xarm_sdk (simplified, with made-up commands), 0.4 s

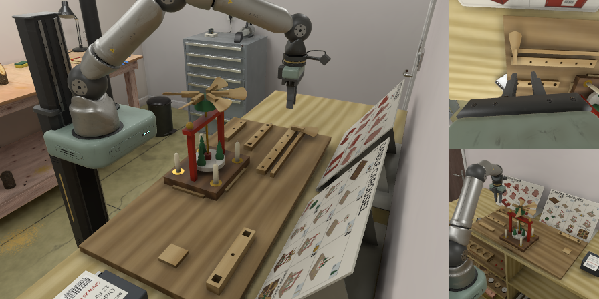R 609 283 1003, 0 2 -100, 13 -99 -2, 28. Base. Camera 903 -687 1381, -42 77 -48, 88 48 -1
arm.set_servo_cartesian([608.6, 282.7, 1003.0, -178.7, 0.0, 7.3])
arm.set_gripper_position(219)
base.move(0.0, 0.0, 0.0)

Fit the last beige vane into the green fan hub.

arm.set_servo_cartesian([622.2, 311.7, 948.4, -178.4, -0.1, -1.6])
base.move(0.0, 0.2, 0.0)
